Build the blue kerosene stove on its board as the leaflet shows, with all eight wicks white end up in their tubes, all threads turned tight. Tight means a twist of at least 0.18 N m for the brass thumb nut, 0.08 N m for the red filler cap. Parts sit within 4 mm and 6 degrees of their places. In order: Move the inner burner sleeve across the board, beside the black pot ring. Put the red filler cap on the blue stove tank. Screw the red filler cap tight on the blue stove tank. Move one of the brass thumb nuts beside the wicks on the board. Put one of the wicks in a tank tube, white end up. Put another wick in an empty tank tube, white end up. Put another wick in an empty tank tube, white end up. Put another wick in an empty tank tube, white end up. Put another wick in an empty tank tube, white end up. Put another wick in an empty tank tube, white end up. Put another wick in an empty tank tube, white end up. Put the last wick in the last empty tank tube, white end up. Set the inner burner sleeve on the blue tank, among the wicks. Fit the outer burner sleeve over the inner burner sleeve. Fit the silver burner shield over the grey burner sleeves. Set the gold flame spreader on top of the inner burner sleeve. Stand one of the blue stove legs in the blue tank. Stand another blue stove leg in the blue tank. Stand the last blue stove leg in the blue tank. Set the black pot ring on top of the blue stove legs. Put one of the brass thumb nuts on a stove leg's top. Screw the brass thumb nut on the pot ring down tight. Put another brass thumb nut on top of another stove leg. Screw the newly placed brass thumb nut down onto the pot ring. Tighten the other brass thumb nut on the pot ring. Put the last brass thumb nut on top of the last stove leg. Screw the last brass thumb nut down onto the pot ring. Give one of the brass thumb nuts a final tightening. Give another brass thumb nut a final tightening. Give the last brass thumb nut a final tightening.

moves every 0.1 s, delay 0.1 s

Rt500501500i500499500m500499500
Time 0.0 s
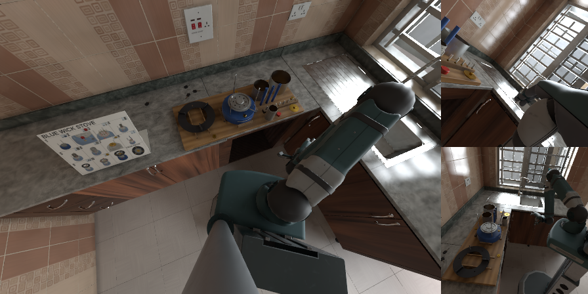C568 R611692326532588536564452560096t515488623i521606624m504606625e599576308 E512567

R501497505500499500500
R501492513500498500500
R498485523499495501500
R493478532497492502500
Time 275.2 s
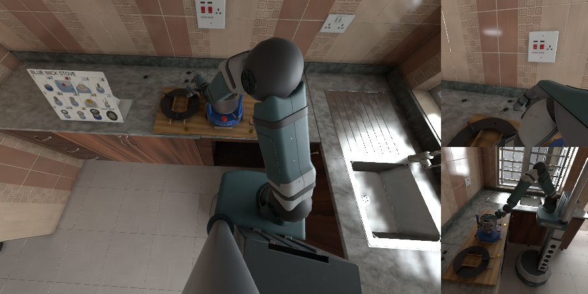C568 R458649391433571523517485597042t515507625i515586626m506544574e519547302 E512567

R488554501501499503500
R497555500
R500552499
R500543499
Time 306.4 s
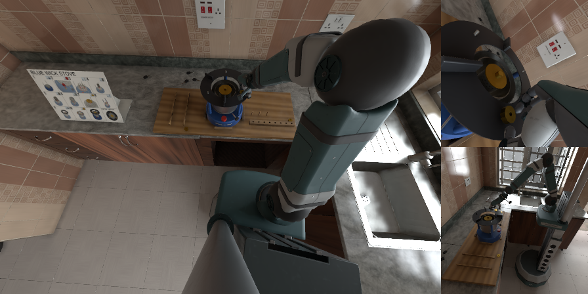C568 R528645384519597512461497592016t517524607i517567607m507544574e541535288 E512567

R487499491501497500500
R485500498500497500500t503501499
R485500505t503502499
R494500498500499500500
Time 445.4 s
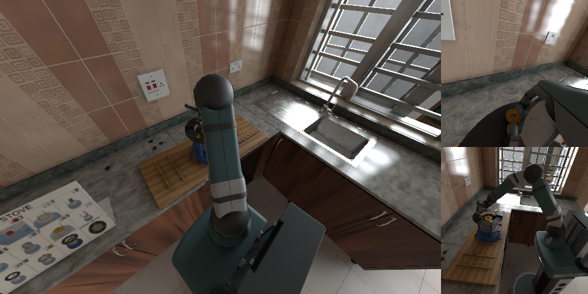C550 R464652434457590511534504594007t515531607i518562607m506545563e493551332 E452550

Rt499500500i500499500
Rt500498500i500502500
R498499501t500495500i500504500
R499500500t501491501i499509500m500499503
Rt503490501i499509500m500500506
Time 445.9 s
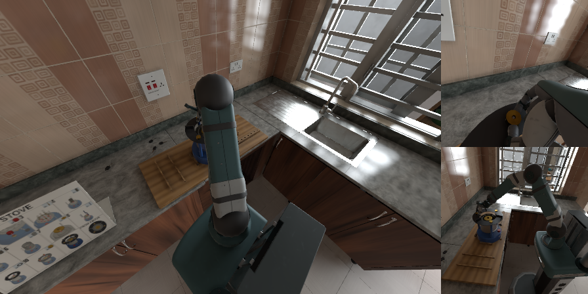C550 R464652435457590512534504594010t513529607i518564608m506545563e494551332 E452550

Rt504490501i499505500m500500506
Rt505491500m500500506
Rt506491499m500500505
Rt506492498m500499504
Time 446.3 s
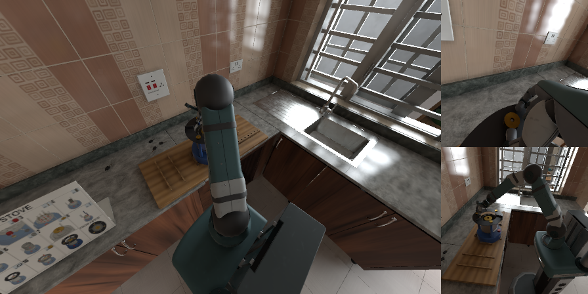C550 R464652435458590511534505594019t513524607i517572608m506544569e494551332 E452550

Rt505494498i500499500m500500503
Rt503500498i500497499m500500501
Rt503505498i501495498m500500497
Rt503507498i501493498
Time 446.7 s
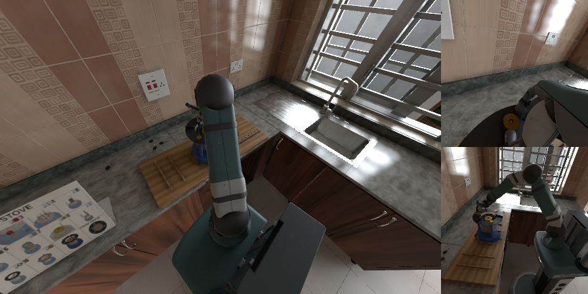C550 R466652435459591511534504594020t514522607i517570607m506544574e495551332 E452550

Rt502499499i499503501m500500501
R494499496i499505502
R494499497t502496499
Rt503497498
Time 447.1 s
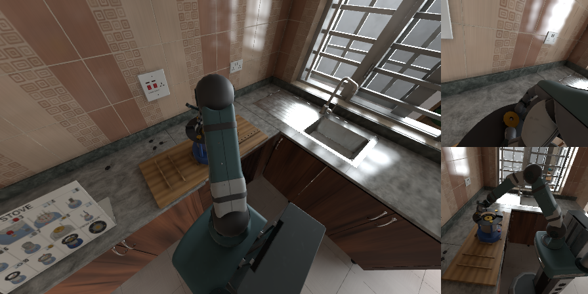C550 R466652435459590511534505594018t515524607i517570607m506544573e495551332 E452550

Rt503497498
Rt503497498i500502501
Rt503497498i500501501
R493499495500499501500t503499498
R492499495500497499500t502499498i500500501
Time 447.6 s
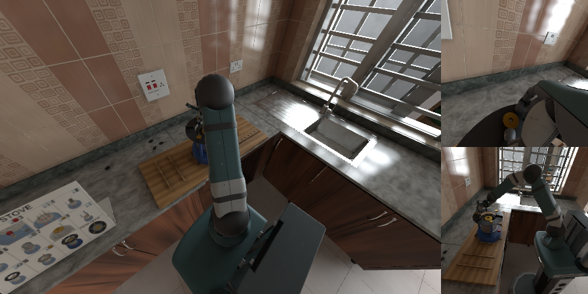C550 R466652435459591511534504594019t515523607i517570607m506544574e495551332 E452550

R491499495499494496500t501502498i500498499m500500499
R490498495498491494500t500504498i500495499m500500497
R489497495498488492500
R489496495498486490500t499503498i500498500m500500497
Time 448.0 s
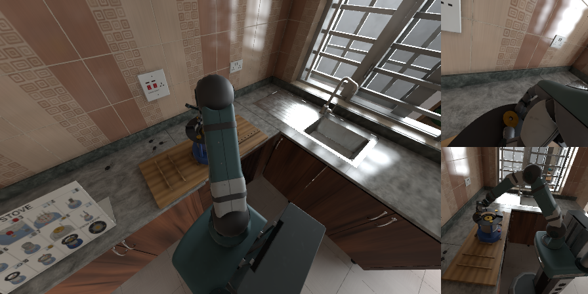C550 R466653435466594505525504597016t518524607i517567606m506544572e494552333 E452550

R490496497498485490500i500499501m500500497
R491499499498485490500t500498500i499505501m500500503
R494501500499485490500t500497501
R497500500500485490500t500497501
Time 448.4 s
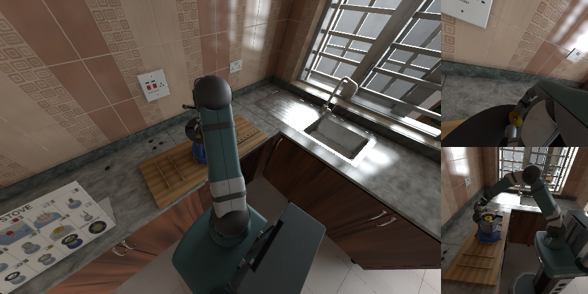C550 R464652434481598496504504600015t517525605i517568607m506544571e493552334 E452550

R499500499501485490500
R499500500501485490500m500500501
R499500500501485490500
R499499500502485490500
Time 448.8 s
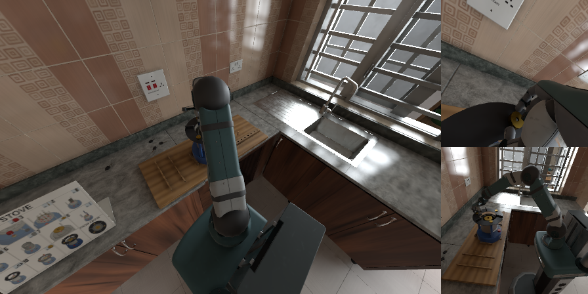C550 R464652434497600495483505598019t517523606i517571607m506544574e492553335 E452550

R499499500503485491500
R500500500503485491500
R500500501504485491500
R499500501505485491500
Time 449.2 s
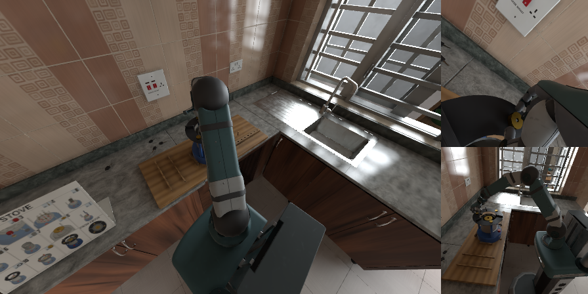C550 R464652434511599500462505593019t517523606i517571607m506544574e491554335 E452550

R499500500505485491500
R499499499505485491500
R499499499507486491500
R500500499507486491500
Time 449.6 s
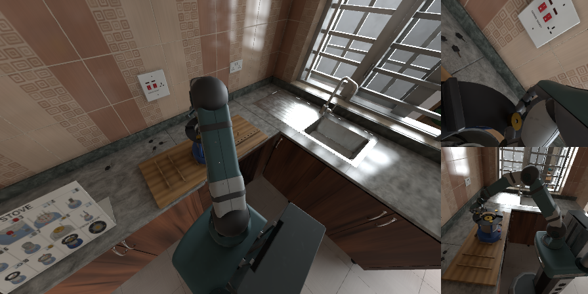C550 R464651435525596513441504581019t517523606i517571607m506544574e490553334 E452550

R500500500508486491500
R500500500509487491500
R500500499509487492500
R499500499510488492500
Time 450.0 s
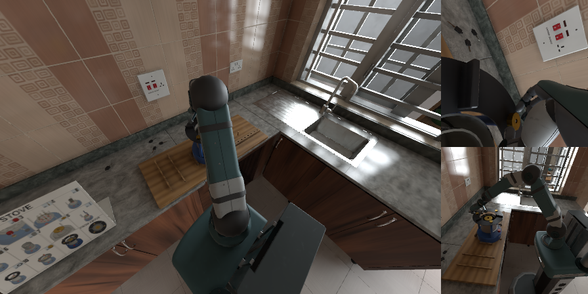C550 R465651435532590528429503570019t517523606i517571607m506544574e490552332 E452550

R499500500510489492500
R500501500510490492500
R500501499508492493500
R500501499506494495500
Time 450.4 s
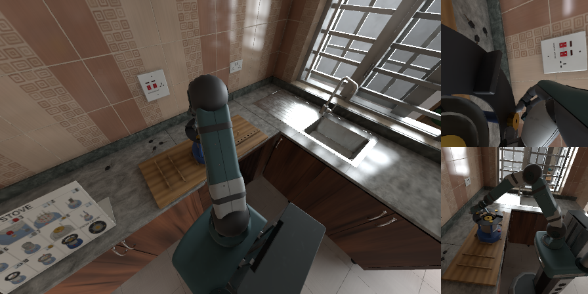C550 R465651436536581546419503558019t517523606i517571607m506544574e490551331 E452550

R499500500504497497500
hold
R500500500500500500500
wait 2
Rt500501500i500499500
Rt501505500i501495500
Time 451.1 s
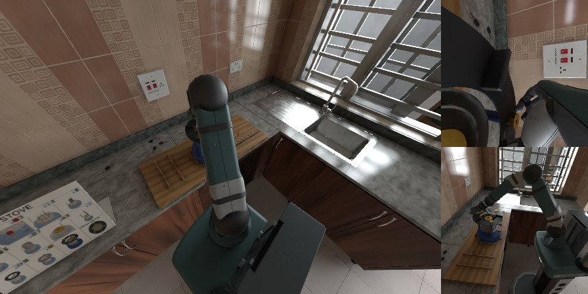C550 R465651436537578551416504555019t517523606i517571607m506544574e490551331 E452550

hold
Rt500503500i500496500
Rt499498500i500496501
Ri500496501
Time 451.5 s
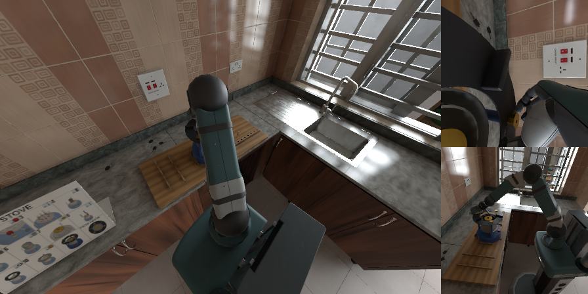C550 R465651436537578551416504555014t517526607i517566607m506544574e490551331 E452550

Ri501495500
Rt500499500i501495500
Ri500495500
Rt500501499i500499499
Rt501510497i501493495m500500498
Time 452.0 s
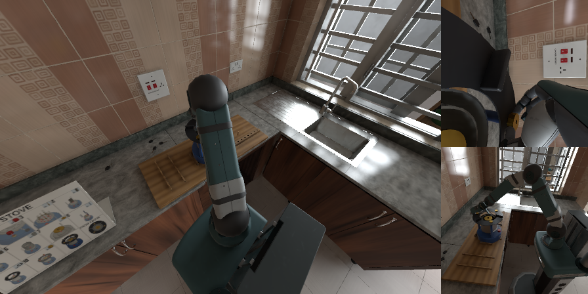C550 R465651436537578551416504555014t517523607i518560609m506544574e490551331 E452550

Rt502517494i503486491m500500497
Rt502520492i504482489m500500497
R500500501498502501500i504481488m500500497
R500500501495504503500t503520490i505479486m500500497
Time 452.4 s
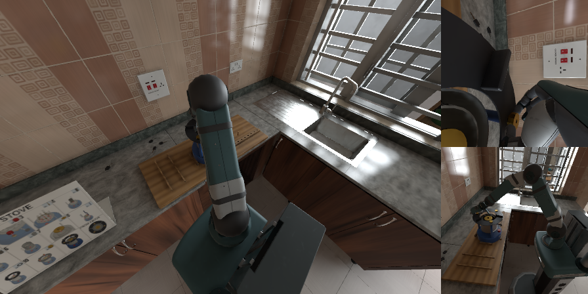C550 R465651436537579550417504555010t517527607i518562608m507544571e490551331 E452550

R501501502493507505500m500500497
R501501502491510507500m500500497
R501501502490512508500
R502502502490512508500i504479487m500500497
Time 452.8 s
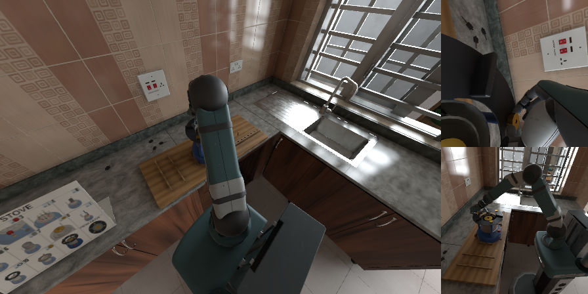C550 R465651436535586537423504563010t516527608i518562608m507544568e490551332 E452550

R502502502490513508500
R502502501491514509500t503520488m500500497
R501503501491514509500
R502503501492514508500
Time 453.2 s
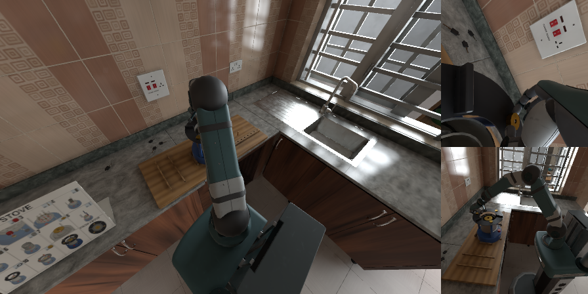C550 R464651435528594520435503576011t515527608i519562608m507544565e490552333 E452550

R502503500492514508500i503479488m500501498
R503503500493515508500
R503503500493515508500
R503503500494515508500
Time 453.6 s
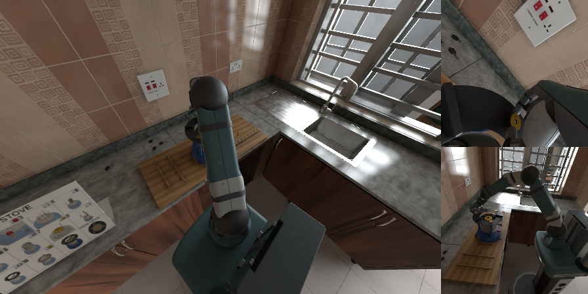C550 R463651435517598505453504588011t512527609i518562608m507545563e490553334 E452550

R503503500494515509500t508521486i504479488
R503503500495516509500
R503504499495516509500
R503504499496515509500
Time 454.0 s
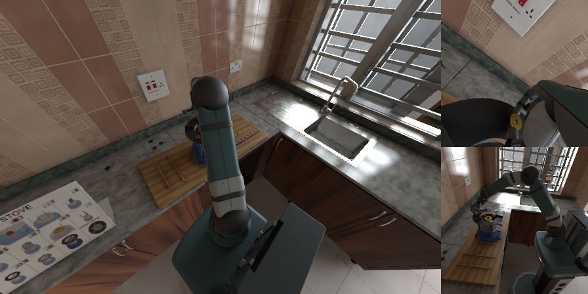C550 R463651434504600497472503596011t511527609i518562608m507545562e490554335 E452550

R503504499496514508500
R503504499497512507500t511521486i504479489
R503504499497508504500
hold
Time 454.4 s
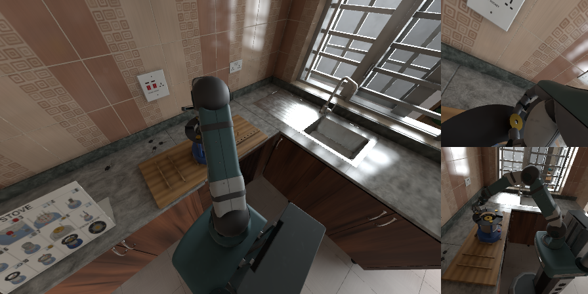C550 R463651434493600496486503599011t509528609i518562608m507545562e491553335 E452550

R503504499498502500500
hold
Rt513521487i504481491
Rt507511494i501490496
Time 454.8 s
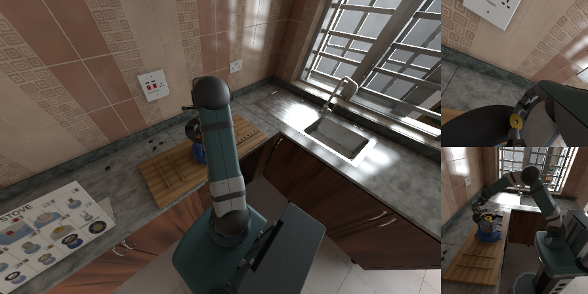C550 R463651434493600495488504599011t509528609i518562608m507545562e491553335 E452550

Rt500499500i501500500
Rt499497500i500502500
Rt499495501i500504500
Rt502492499i499509500m500499503
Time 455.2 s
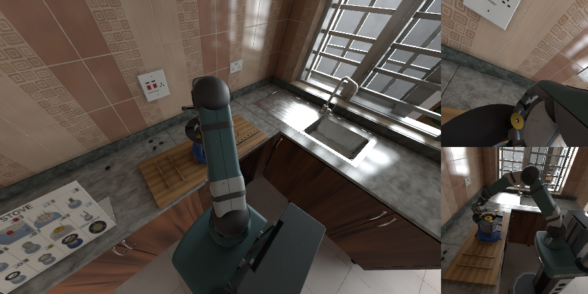C550 R463652434493600494488505599014t509526609i518564608m507545562e492553335 E452550

Rt505494499m500499506
R502500500t508495499i499505500
Rt506501499m500500506
Rm500500506
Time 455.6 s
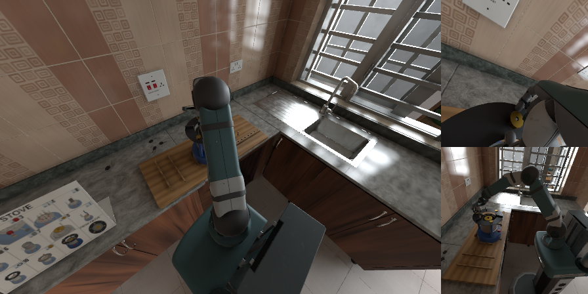C550 R464652434493600494489505599024t514519608i517572608m507544568e492554335 E452550

Rt501503499
Rm500500503
hold
Ri500499500m500500501
R500500500501499499500t500501499i500498499
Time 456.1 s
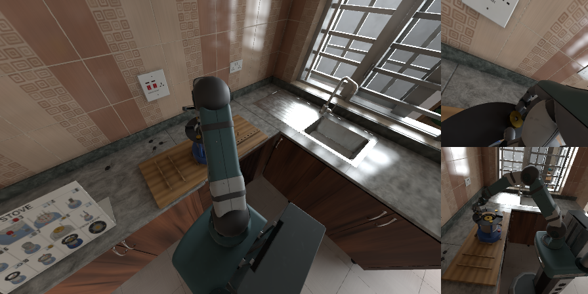C550 R464652434493600494489505599021t516522606i517572608m507544574e492554335 E452550

R500500500501496498500t501504499i501495498m500500498
R500499500501493496500t501507498i501493497m500500497
R500499500501491494500t500500501i500501501m500500501
R500499500502489493500t500498501
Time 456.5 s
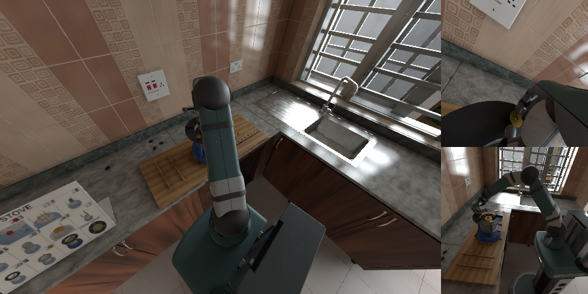C550 R464652434498600495482505598014t517526605i518566606m507544572e492554335 E452550

R500499501502487492500t499496501
R500500501502487492500t500498500
R500500500503487492500
R500500499504486492500
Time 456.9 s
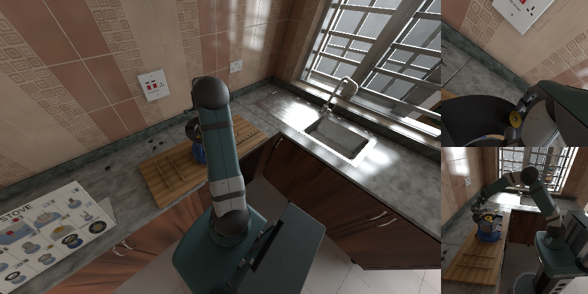C550 R465652435510600499465505594019t517523606i517571608m507544575e491554335 E452550

R499500499504486491500
R499500500504487492500
R499500500504489493500
R500500500504491495500
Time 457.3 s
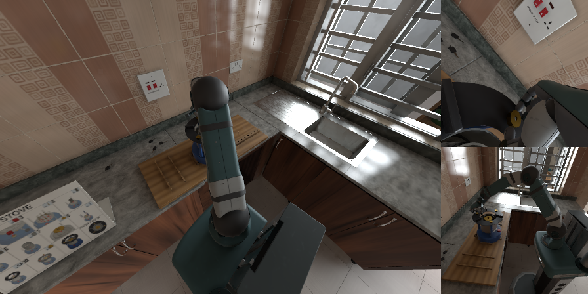C550 R465652435522597509447505584019t517523606i517571608m507544575e491553334 E452550

R500500500503494496500
R500501500501496498500
hold
hold
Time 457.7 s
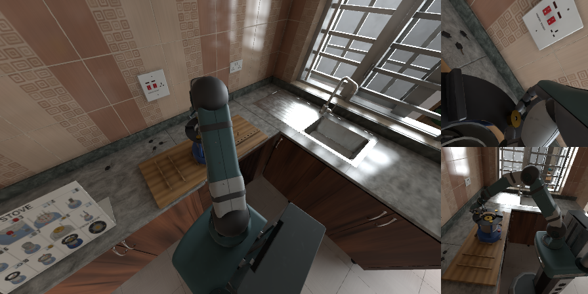C550 R465652435525596513442505581019t517523606i517571608m507544575e491553334 E452550

R500500500500500500500t500501500i500499500
Rt500505500i500495500
hold
Rt501504500i501495500
Rt501501500i501495500
Rt500497500i501495500
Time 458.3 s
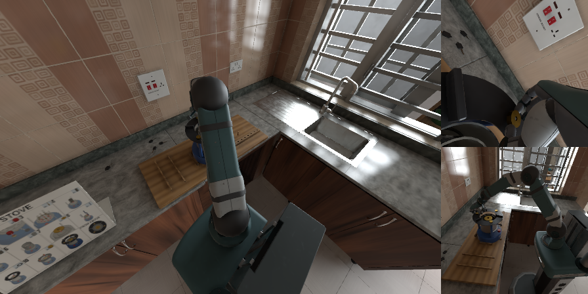C550 R465652435525596513441505581013t517527606i517566608m507544575e491553334 E452550

Ri500495500
Rt500504498i500496498m500500499
R500500499t501513496i502490494m500500497
Rt502520492i504484489
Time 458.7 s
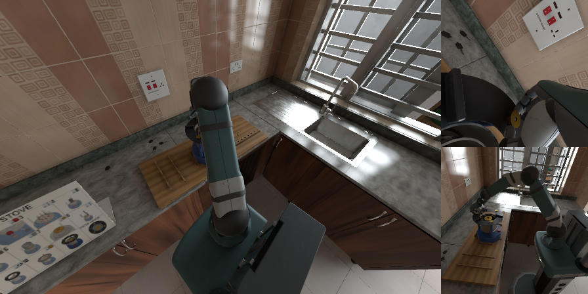C550 R465652435525596513441505581013t517525606i518562608m507544574e491553334 E452550

Rt502519492i504483489m500500497
R500500499499502501500t502520491i504481488m500500497
R500500500498506504500m500500497
R500500500497509506500i504480488m500500497
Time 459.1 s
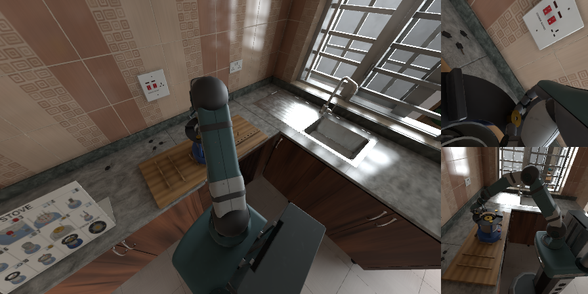C550 R465652435525596512442505582009t517529606i518562608m507544571e491553334 E452550

R500500500496512507500m500500497
R500500500495514508500
R500500500495515509500t504519490m500500497
R500500500496515509500
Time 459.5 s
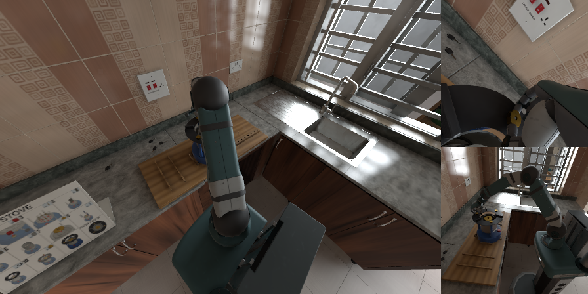C550 R465652434515599501458505591008t514530607i519562608m507544567e491554335 E452550

R501500499497515509500i503481489m500500497
R501500500498515509500
R502500500498515509500
R502500500498515509500t509519490m500501499
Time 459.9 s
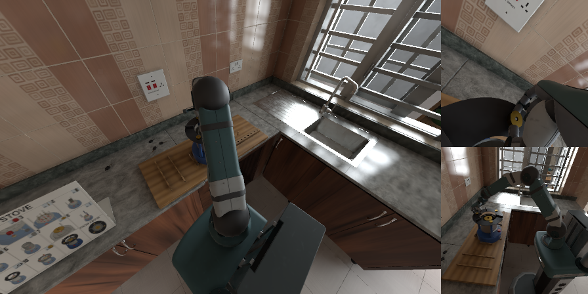C550 R464652434502600496475505597007t511530606i518562607m507544564e491554335 E452550

R503500500498515509500
R504500500499515510500
R504500500500515510500t513518490i504482490
R504500499500514509500
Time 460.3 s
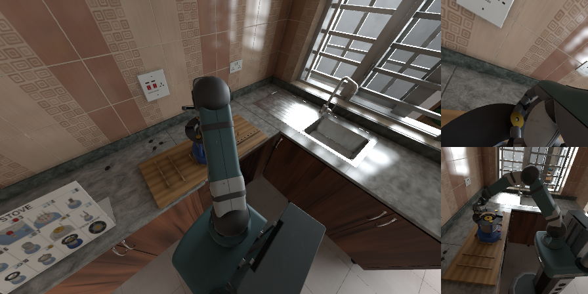C550 R464652434488599494495505600007t509531606i518562607m507545563e492553334 E452550

R504501500500512508500
R504501500500508505500
hold
hold
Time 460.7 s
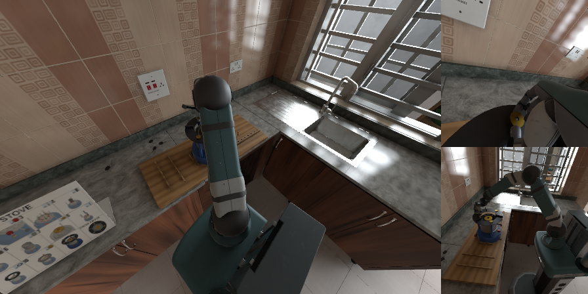C550 R463652434476597498510505599007t509531606i518562608m507545563e492552334 E452550

Rt509513493i503486493
Rt504504499i501495499
Rt500499500i500501500
Rt499496501i499503499
Rt500494501i499505499m500500501
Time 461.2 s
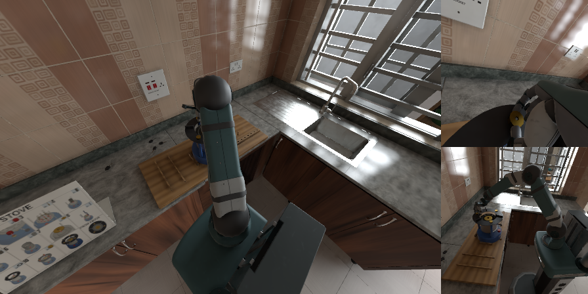C550 R463652434476597498510505599008t508531606i519564609m507545563e492552334 E452550

Rt504490501i498508499m500499505
Rt507493501m500500506
Rt508495500i499504500m500500506
Rt505500500i500500499m500500506
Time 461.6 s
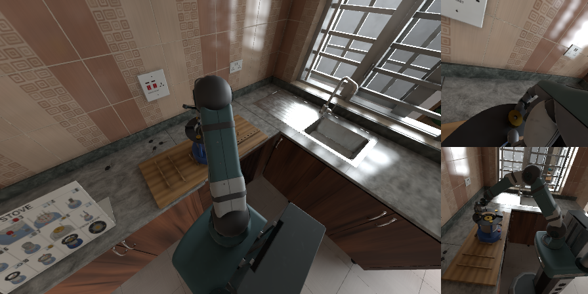C550 R464652434476597498511505599022t513521607i517572608m507544568e493552334 E452550

Rt502501499i500499500m500499505
hold
hold
R499492496501498499500t501501500
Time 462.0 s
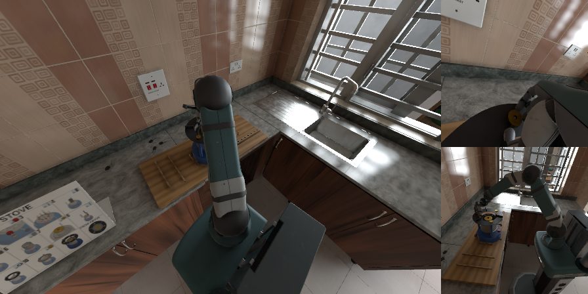C550 R464652434476597498511505599021t516522607i517572608m507543573e493552334 E452550

R498486491501496498500m500500501
R498485485502492495500
R499489480502488493500
R501492479503486491500
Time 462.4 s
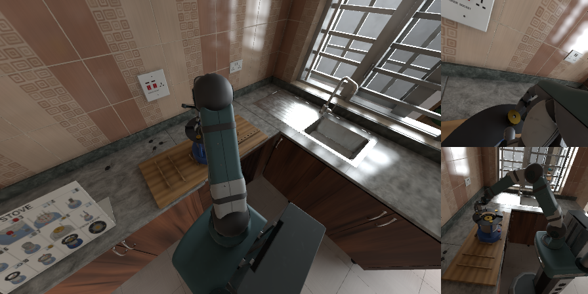C550 R464648431480598498505503600020t517522606i517572608m507543574e493549330 E452550

R502495478503485490500
R502496477504485490500
R501496476504485490500
R501496476503485490500
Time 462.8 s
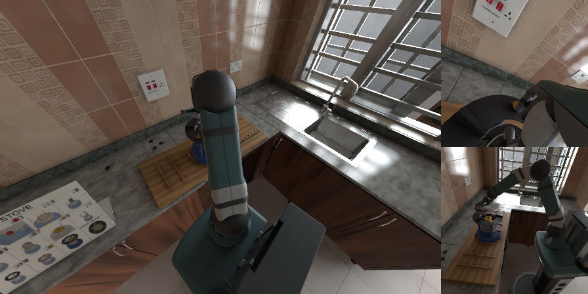C550 R465645420496600501481498598020t517522606i517571608m507543574e494543320 E452550

R501497476503485490500
R502497476503485490500
R502496476504484490500
R502496477504484490500
